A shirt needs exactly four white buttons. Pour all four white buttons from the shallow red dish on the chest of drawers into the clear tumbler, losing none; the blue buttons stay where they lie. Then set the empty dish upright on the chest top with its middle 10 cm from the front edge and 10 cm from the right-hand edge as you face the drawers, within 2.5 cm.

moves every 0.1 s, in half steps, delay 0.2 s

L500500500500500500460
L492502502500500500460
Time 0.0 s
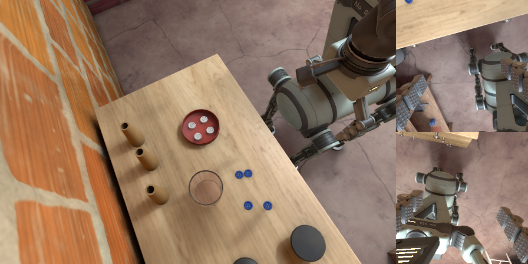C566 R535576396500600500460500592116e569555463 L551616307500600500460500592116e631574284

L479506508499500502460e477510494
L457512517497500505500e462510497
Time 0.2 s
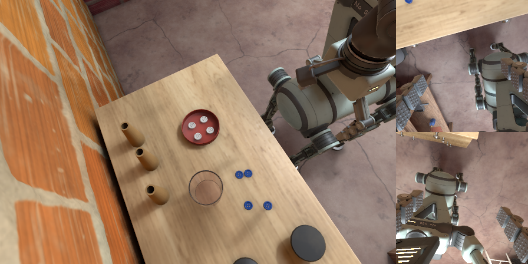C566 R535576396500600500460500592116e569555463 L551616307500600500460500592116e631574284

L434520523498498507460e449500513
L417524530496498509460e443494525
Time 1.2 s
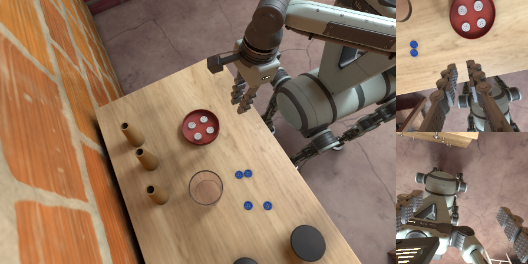C566 R535576396500600500460500592116e569555463 L509629322484598492458501591018e600575297

L411544530494498516500e443522539
L420546527494498516500e452522535
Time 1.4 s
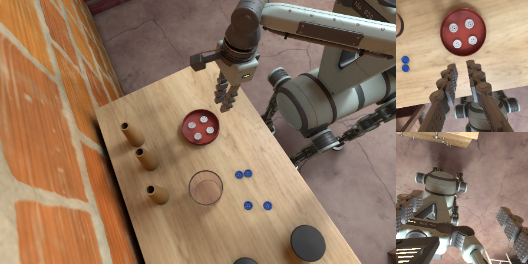C566 R535576396500600500460500592116e569555463 L499633326480597490457501590018e593577302

L434546523496500514500e459522531
L453538516496500509500
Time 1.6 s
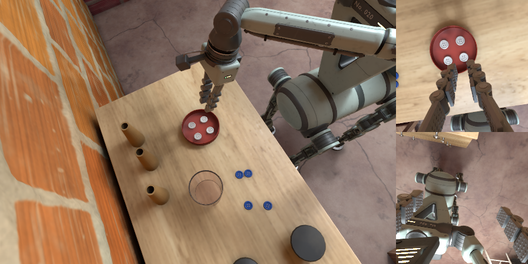C566 R535576396500600500460500592116e569555463 L491637329476596488457501590018e586580307

L471526508498500507500
L487514504
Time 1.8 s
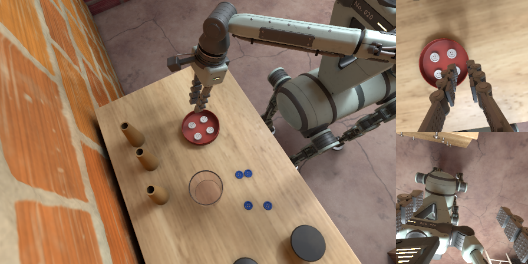C566 R535576396500600500460500592116e569555463 L482644332471595486457500590018e581582310

L496506501
hold
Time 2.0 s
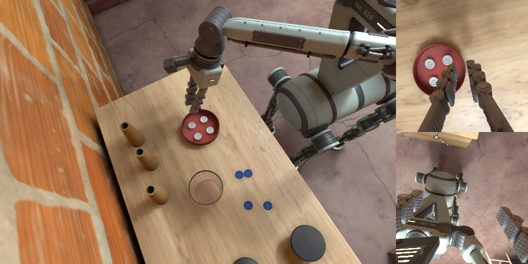C566 R535576396500600500460500592116e569555463 L480646333470594485456500590018e578584312

hold
hold
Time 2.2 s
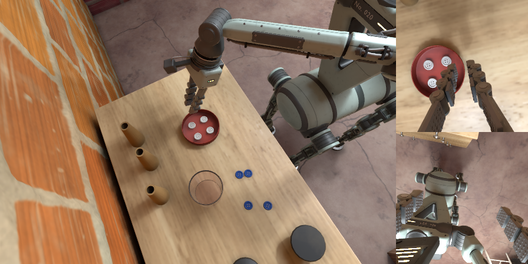C566 R535576396500600500460500592116e569555463 L480646333469594485457500590018e578584312

L500510500
L498522501
L498532501
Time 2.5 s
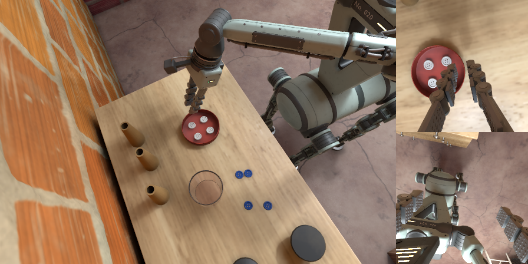C566 R535576396500600500460500592116e569555463 L480646333469594485457500590018e578584312

L498536501
L500528500
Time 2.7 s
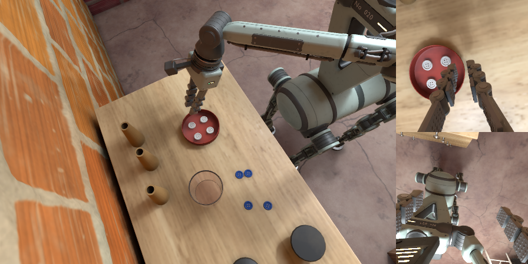C566 R535576396500600500460500592116e569555463 L480648333469594485456500590018e578585312

L500518500
L500510500
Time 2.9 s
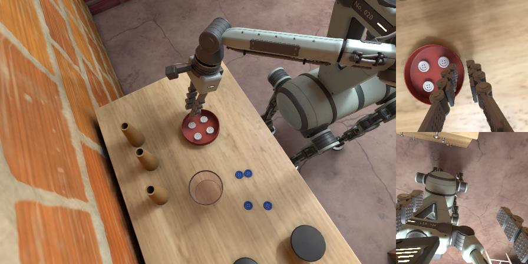C566 R535576396500600500460500592116e569555463 L479653333469594485457500590018e577586311

hold
hold
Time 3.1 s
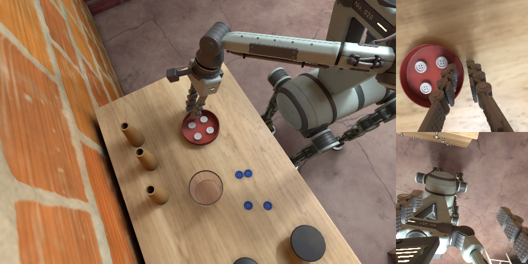C566 R535576396500600500460500592116e569555463 L479655333469594485457500590018e577587311

L500498500500500500482
hold
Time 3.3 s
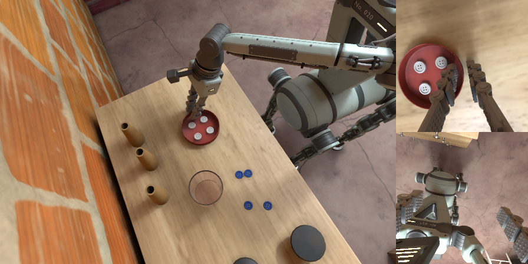C566 R535576396500600500460500592116e569555463 L479656333469594485456500590018e577587311

L500500500
hold
hold
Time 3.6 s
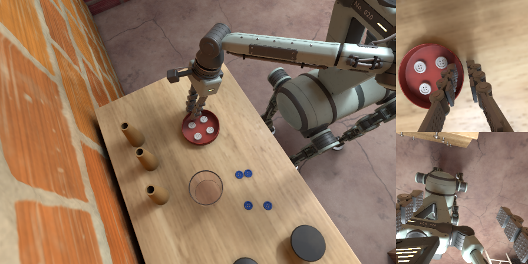C566 R535576396500600500460500592116e569555463 L479655333469594485456500590018e577587311

hold
hold
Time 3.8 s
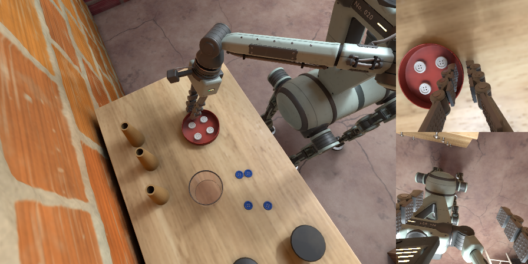C566 R535576396500600500460500592116e569555463 L479655333469594485456500590013e577587311

hold
L500498500
